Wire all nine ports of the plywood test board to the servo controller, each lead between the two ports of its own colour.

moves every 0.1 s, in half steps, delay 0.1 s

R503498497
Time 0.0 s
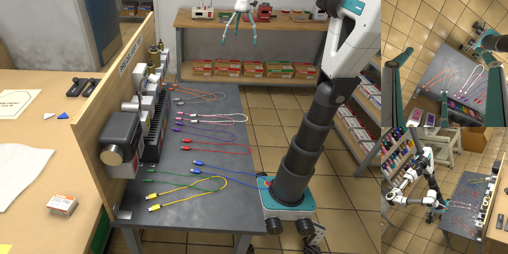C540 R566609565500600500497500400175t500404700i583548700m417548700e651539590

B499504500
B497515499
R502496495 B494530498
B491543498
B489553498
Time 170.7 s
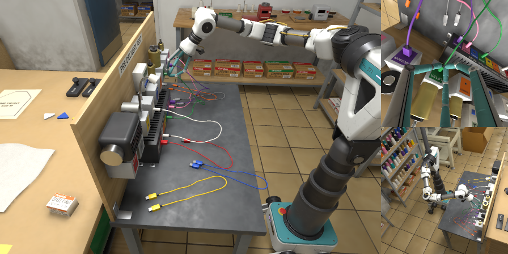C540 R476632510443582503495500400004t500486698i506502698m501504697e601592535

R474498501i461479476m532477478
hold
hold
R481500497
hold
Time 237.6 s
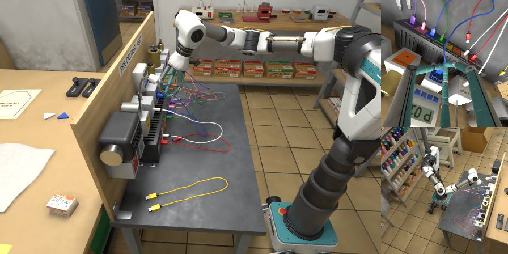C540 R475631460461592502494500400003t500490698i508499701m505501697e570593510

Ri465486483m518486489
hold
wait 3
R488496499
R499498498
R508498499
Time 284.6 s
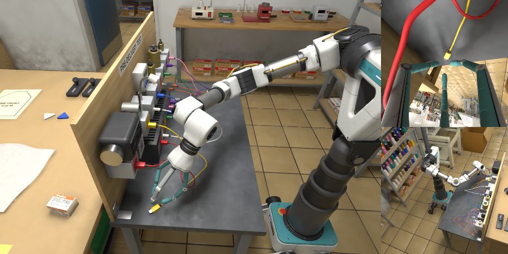C540 R475667358451582470552500414036t500476700i521512700m479512700e555613457

hold
hold
hold
hold
R501520497500490500500
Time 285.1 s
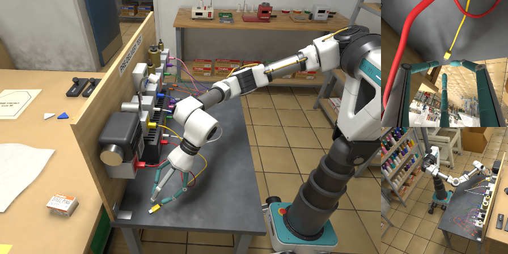C540 R475667358451582470552500414035t500476700i521512700m479512700e555613457

R499540498500480500500
R499552498500478500500
R499550498500482500500
R501544497
R503538497
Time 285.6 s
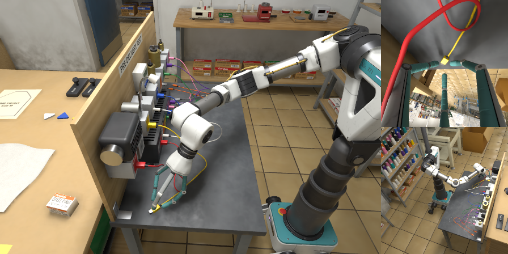C540 R475675357455582465561500421035t500476700i521512700m479512700e557616458

R504526498
hold
Ri506502502
Rt500504500i503500502m502498500
Rt500506500i501498502m504497500
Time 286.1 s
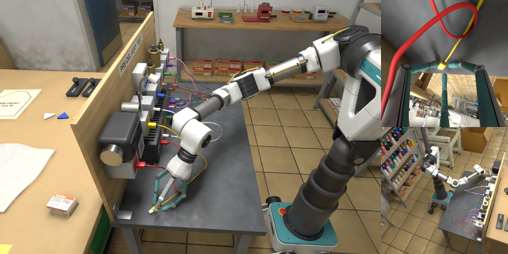C540 R475679357455582464562500422031t500476700i514510697m479512700e558618457

Rt500506500i501498502m504498500
Rt500506500i500498502m505498500
Rt500501500i504500502m504498500
Rm504497500
Rt500500499m504497500
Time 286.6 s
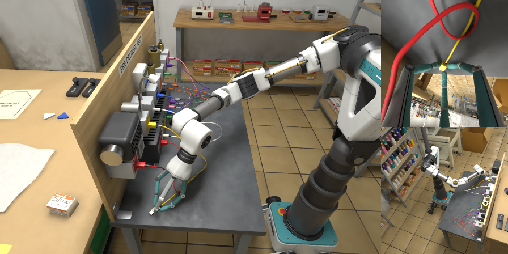C540 R475679357455582464562500422020t500483700i511509698m485509699e558619457

Rm504498500
Rm504498500
Rt500506498i497496499m506497497
Rt500509497i494494498m509495496
Rt500508498
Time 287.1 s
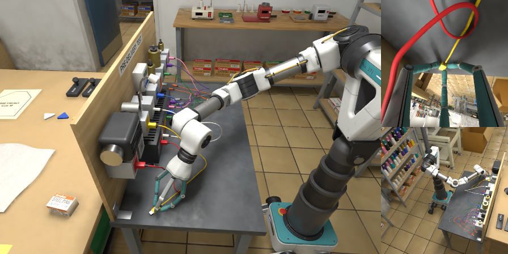C540 R475679357455582464562500422017t500482699i511508698m489506700e558619457

hold
Rt500508498i493494497m508495497
Rt500509497i491493496m509495497
Rt500510497i490492496m510494497
R501498497500500500500t500511497i490491496m511494497
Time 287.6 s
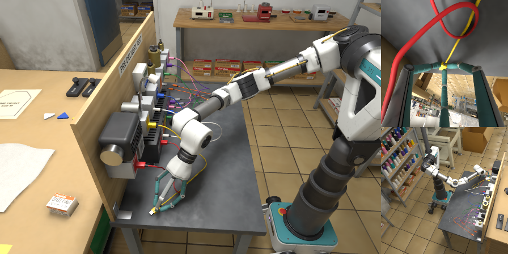C540 R475679357455582464562500422013t500484699i510508698m492505697e558619457

Rt500512496i489490495m512493496
R502500499t500513496i487489494m513492495
Rt500514495i485488493m512492495
Rt500515495i484487493m513492495
Rt500514495m511494496
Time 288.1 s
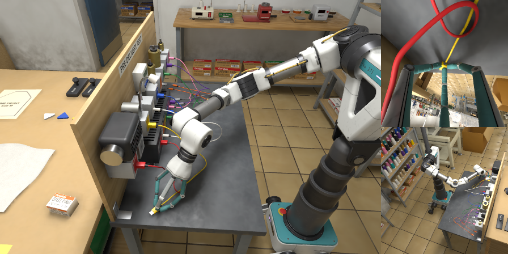C540 R475679357455581463563499422008t500485698i509509698m497502695e558619457

Rt500508497i495492496m502499499
Rt500498500i509499501m490507503
Rt500493502i515503503m483511505
Rt500492502i517503504m483511505
Rt500494501i514502503m492505502
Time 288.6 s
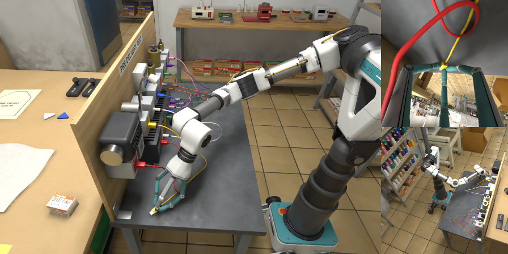C540 R475679357455581463563499422016t500482699i508510697m489506698e558619457

Rt500499500
Ri510501502
R502504499i511502502
R502512499502496499500i511502502
R502518499504496498500t500505500i502499502m504498500
R502518499504496498500t500506500i500498502m505497500
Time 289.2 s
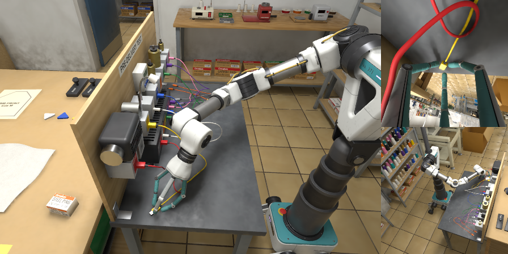C540 R475679357455581463563499422028t500478700i514510698m481511700e558619457

Rt500506500i501499503m505497500
Rt500501500i507501503m505497500
R500510500t500509497i498495500m510494497
Rt500510497i497495499m511494496
hold
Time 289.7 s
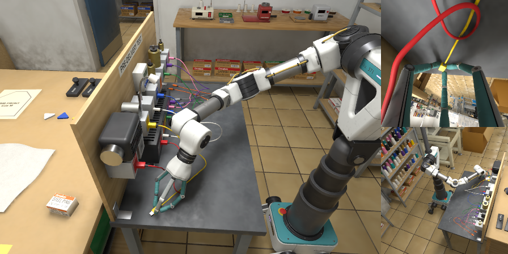C540 R475680357456582463565500424018t500482700i508508698m485509700e558619457

Rt500510497
Rt500511497i496494498m512493496
Rt500512496i494493497m514492495
Rt500513496i493492497m515491495
Rt500514495i492491496m517490494
R501500497500500500500t500515495i491490496m518489494
Rt500516495i489490495m519489493
Rt500516495i488488495m519489493
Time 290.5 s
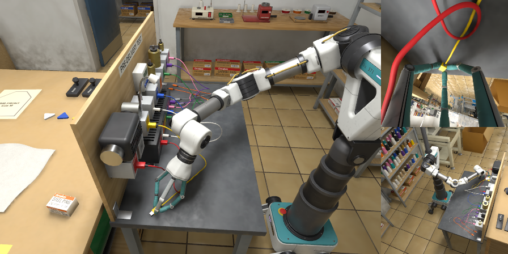C540 R475680357456581463565500424015t500484699i506509697m487508699e558619457

R502504499t500517494i487488494m518489493
Rt500518494i486487493m518489493
Rt500519493i485486492m518489493
Rt500520493i484485491m518489493
Rt500516494i487486492m513492495
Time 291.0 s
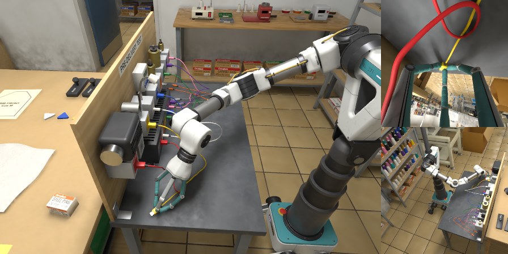C540 R475679356456581462565500424009t500486699i506510698m494504695e558619457

Rt500505497i498493497m500499500
Rt500494500i510500501m488506504
Rt500491501i514502501m484508505
Rt500491502i515502502m484509505
Rt500495501i516503503m493504502
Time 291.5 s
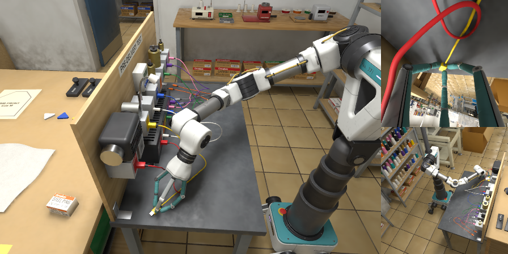C540 R475680356456581462565500424021t500480699i510510697m485509698e558619457

Rt500499500i517503503m499501500
Rt500501500i518503504
R502508499506498495500i518504504
R502512499512494488500i519504504m501499500
R503514497517490484500i520504505
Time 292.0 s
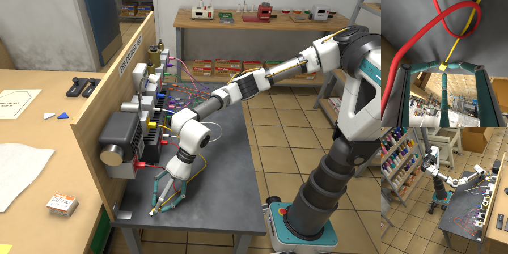C540 R475679356457582463565500424030t500476700i514510697m479512699e558618456

R503514497519488483500t500501500i519504505
R504514498516490486500t500505500i506500504m504498500
R504514498511494491500t500505500i504500504
R504512500t500506500i503500504m504498500
Rt500501500i507502503m504497500
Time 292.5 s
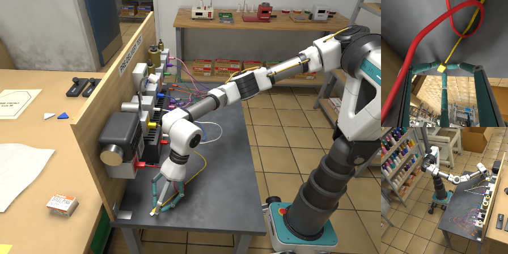C540 R476680356468589469570500429022t500480700i509508696m483510699e555613448

Rm504497500
R502512499m504497500
Rt500507498i500497501m506496498
Rt500516495i488491496m517490492
Rt500525491i478484490m527484486
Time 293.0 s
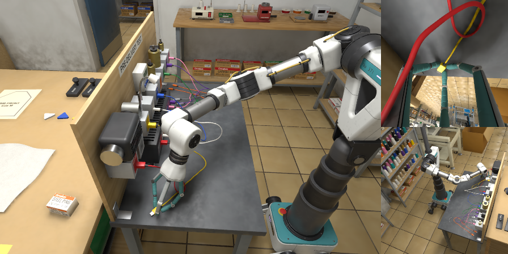C540 R476680356468590470570501429017t500481699i508508696m488508700e555613448

Rt500526491i478483489m525484487
Rt500525491
hold
Rt500525491i480484489
hold
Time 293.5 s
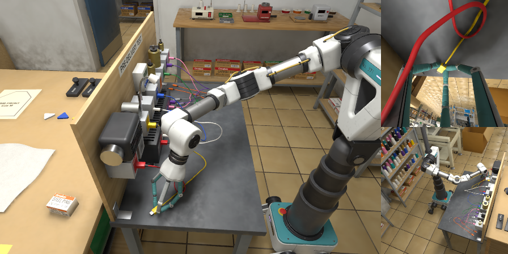C540 R475681356468590470570501429009t500483698i503507696m496507696e555613448

hold
hold
hold
hold
hold
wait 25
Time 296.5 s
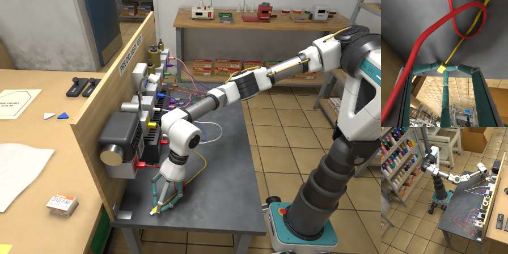C540 R475681356468590470570501429009t500483698i503507696m496507696e555613448

hold
hold
hold
hold
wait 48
R508490494
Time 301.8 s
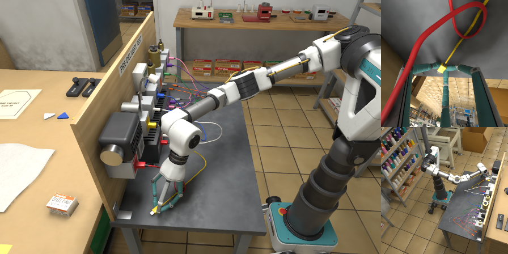C540 R475681356468590470570501429010t500483698i503507696m496507697e555613448

R517470488
R534452483499504498500
R556442479500510500500t500518495i489488494m513488493
R581442481500516500500t500517495m512488494
R599442486500518500500
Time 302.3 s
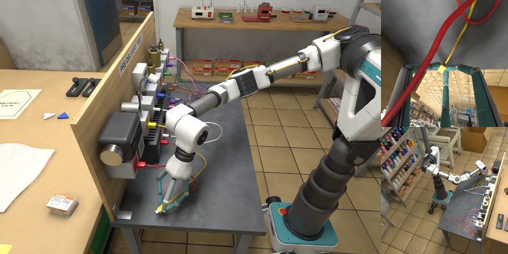C540 R482673354467590471568501426010t500483698i503507696m495508697e554611449

R609444503499520498500t500518494m513488493
R615446522499520498500t500519494i487487494m515487493
R616448538499522498500t500522493i485485492m518485491
R614452547500522500500t500524492i482484490m520483489
R608454559502522499500t500525491i480483489m522482488
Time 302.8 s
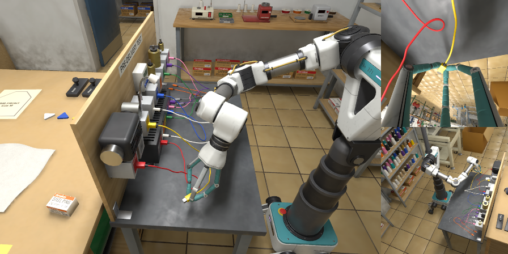C540 R506661358463590475555500417010t500483699i503507696m495508697e555611459

R601458568501522497500
R589464585501522497500
R577472597501522497500
R559480612502522499500
R541484620502522499500m522483487
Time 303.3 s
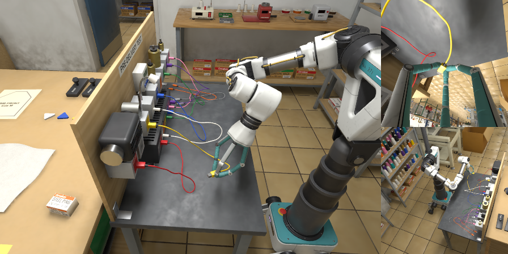C540 R526653376459590482540500408010t500483698i503507696m495508697e558612473

R526490625501524497500
R519494625501524497500t500522492i485485491m518485490e546492607
R517496624500522500500t500517494i489488494m513488493e554488610
R515496625500522500500e563484610
R513496626502522499500e570482607
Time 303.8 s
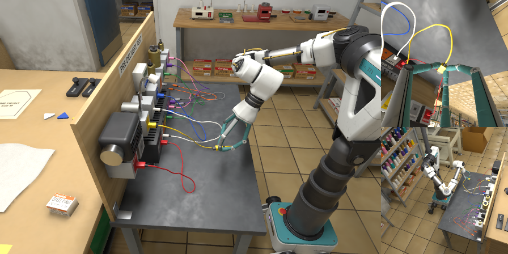C540 R531652405457589489524499403010t500483699i503508696m495508697e567611496

R509496626502522499500e576478604
R498496622502522499500e578474599
R485494617500522500500
R466494605500520500500
R450494593500520500500
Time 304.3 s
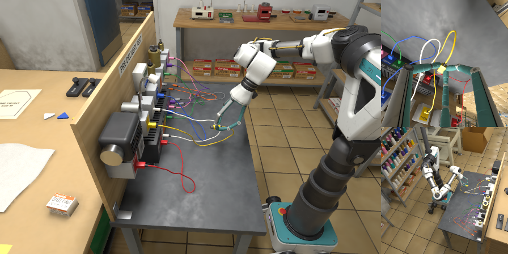C540 R531651433456590496507499400010t500483699i503508696m495508697e583606518

R432494577502518499500
R420494565502518499500
R415496549500514500500
R415500536
R416504523501504502500
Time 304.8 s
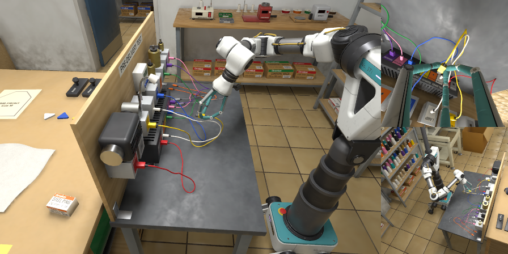C540 R514651450457590501494499400010t500483699i503508696m495508697e589603524

R418510513e479500483
R424524512e483504486
R434542519
R453568528
R470584531
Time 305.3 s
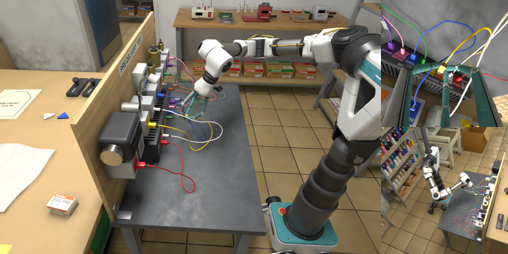C540 R497656455457590502493499400010t500483699i503508696m495508697e585603521

R478578525
R477560517
R483534506
hold
hold
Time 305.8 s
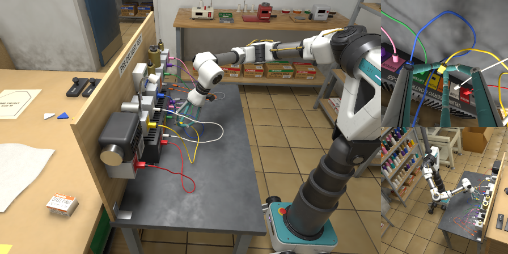C540 R491671459456590502493499400010t500483698i503508696m495508697e587609520

hold
hold
hold
hold
hold
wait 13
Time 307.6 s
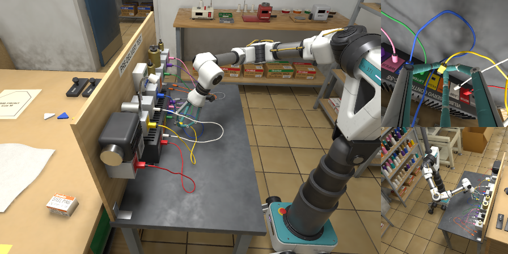C540 R491671459456590502493499400010t500483698i503508696m495508697e587609520

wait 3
R487494499506504495500
R473490499515506489500
R463488497517508488500
R463490497514506492500
R469492499509504496500
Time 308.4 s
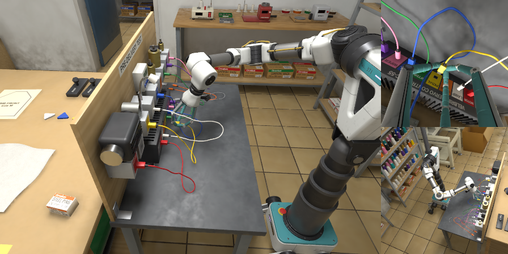C540 R487670460462592510490507401010t500483699i503508696m495508697e580608515

R473494499
R474496501
R478498499
R487498499
hold
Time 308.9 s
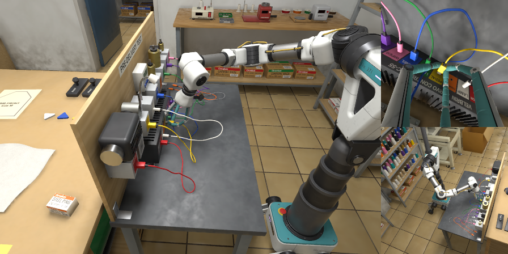C540 R481670460463592513489510401010t500483699i503508696m495508697e575607509

R499496498t500518495m514487493
hold
Rt500518494
Rt500521493i485486492m517485491
Rt500527490i479482488m524481486
R495496498t500532487i473479484m530478482
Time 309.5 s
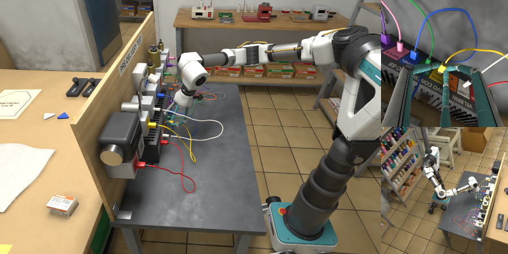C540 R480669460463592513489510401010t500483699i503507696m495508698e575607509

R488496499i473478483m530478481
R484496498t500532487
R480496500i472478483
hold
hold
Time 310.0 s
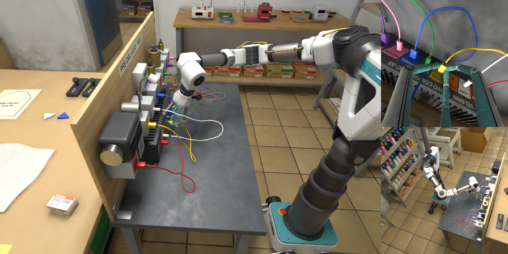C540 R479670460464592513489510401009t500484699i503508696m497508697e574607508

hold
R497496499t500530488i474480485m526479484
R506496499t500527490i477481487m523481486
R508496499t500520493i485486492m515486491
Rt500507498i501495499m500495498
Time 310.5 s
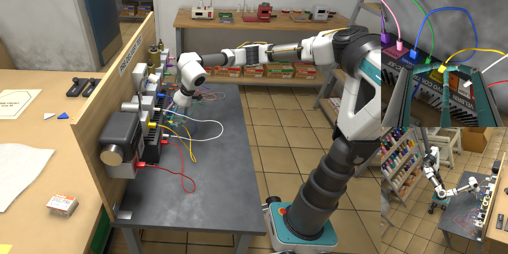C540 R479670460463592513489509401010t500484699i503508696m496508697e574607508

Rt500498501i512501503m489501502
Rt500497501i514502503m488502502
Ri514502503m487501502
Rt500499500m487501502
Ri501500500m486501502
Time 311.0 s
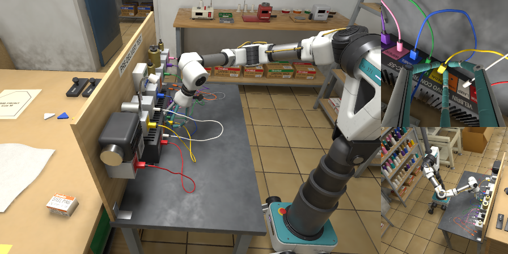C540 R480670460463592513489510401023t500480700i518510700m490509698e575607509

R499496498498500501500i498500500m486501503
R512498501489494505500t500501500m485501503
R522498505481490506500m484501503
R523498507483490506500
Rm493500500
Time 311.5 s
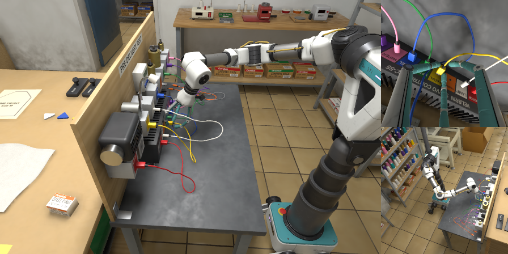C540 R482670460460591505493503400030t500481700i517510700m476510701e579608513

Rm500500499
Rt500503500i497498500m505500499
Rt500505500i495497500m508500499
Rt500505500m508499499
Rt500505500i495497500m507498499
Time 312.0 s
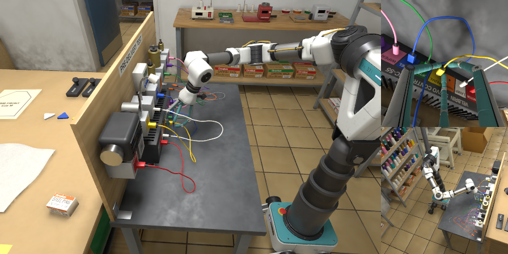C540 R483670460459591502494500400024t500485700i513508700m479512700e581609515

Rt500501500i495497500m501499499
Ri495497500
Ri495497500
Ri495497500
Ri494497499
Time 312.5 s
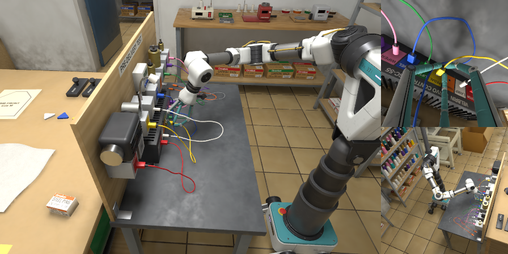C540 R483670460459591502494500400017t500486700i507504700m481512699e581609515

Rt500502500i497498499m501499500
Rt500507498i493495496m507496498
Rt500508498i491494496m509495498
Rt500508497i491494496m508495497
Rt500508497i490494496m507494497
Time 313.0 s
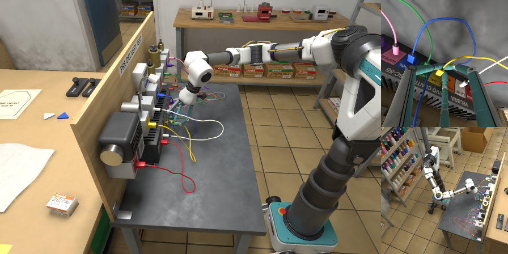C540 R483670460459591502494500400007t500490699i502501699m486509698e582609515

Rt500509497i490494495m508494497
hold
Ri491494496m507494498
Rt500509497i490493495m507493497
Rt500513495i485490492m511490495
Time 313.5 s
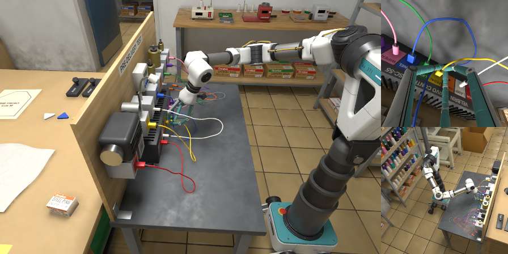C540 R483670460459591502494500400002t500492698i498500697m491508697e582609515

R496494495t500518493i480487489m516487492
R489492494t500518493i480487489m514488493
R480490496t500518493i480487489
R476486495t500496502i505502503m492500505
R470486496m494498504
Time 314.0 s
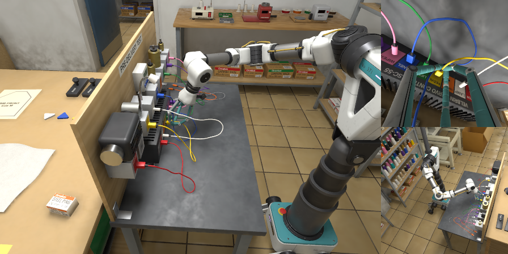C540 R483670460461592502494500400000t500492698i498499697m497507695e581609515

R468488497m496497504
Rt500499500m502497501
R471486500m504496500
Rm505495499
Rm505495499
Rt500499500m506495499
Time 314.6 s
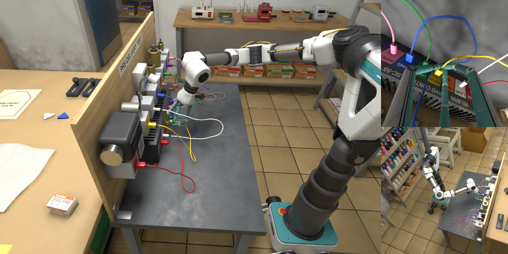C540 R482670459462592503493500400003t500489699i503501700m494505701e579609513

Rm506495499
R467486500m507494499
R465486500t500502499i493498497m507494496
Rt500510497i483492492m516489491
Rt500517494i474488487m525484486
R466484498t500518493i474488486m525483485
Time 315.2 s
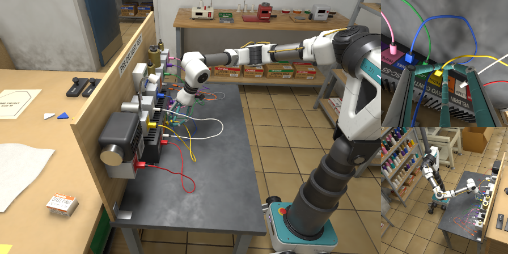C540 R482671460462593503493500400000t500490697i502498699m500504699e579609512

R466482498t500518494
Rm521482487
hold
R463484497
R460484498
hold
R460484498
hold
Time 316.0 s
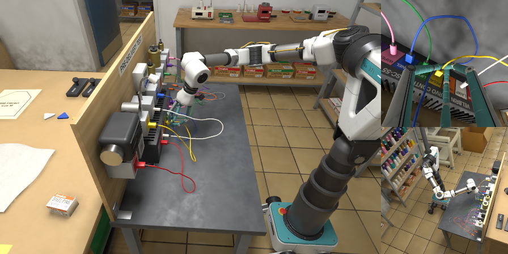C540 R482671460462593503493500400000t500491697i502497698m503505698e578609512

hold
R488488499e508488514
R513492499t500517494m520483487e523492527
R517494499t500511497i484495492m511488492
Rt500499500i501505498m494497498
Rt500492502i514512501m483504501
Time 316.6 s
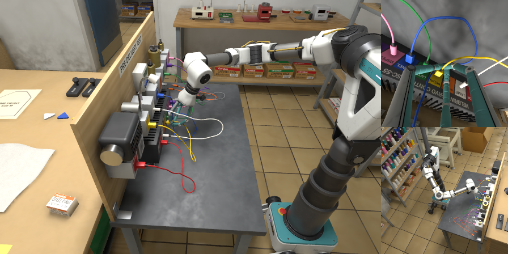C540 R483671460460591503494500400000t500490697i502497698m503505698e581608515

Rt500491502i515512502m483504502
Rm488503501
R504498498t500496501
Rt500499500m498500500
hold
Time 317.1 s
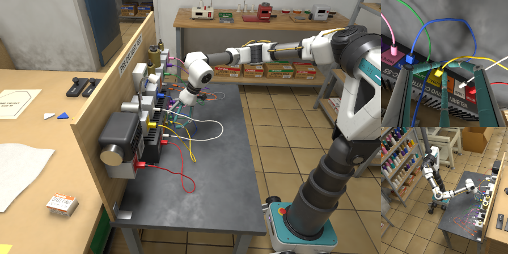C540 R484671460459591502494500400025t500480700i516509699m484510699e581608516

hold
hold
R497488499501500488500
R494480501501500478500t500503500i498499500m502499500
R493480499500500480500t500505500i496498500m504498500
Rt500505500i496498500
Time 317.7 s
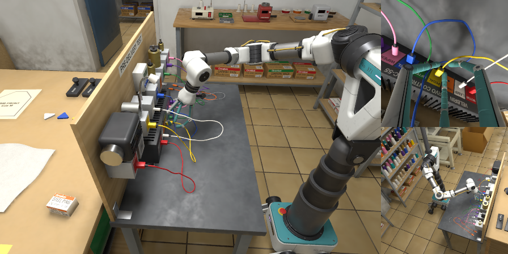C540 R484670460465594503494501400025t500481699i516509699m483510699e579607514

Rt500505500i496498500m504497500
Rt500505500i496498500m500499500
Rt500501500i496497500
Rt500499500i496497500
Ri496497500
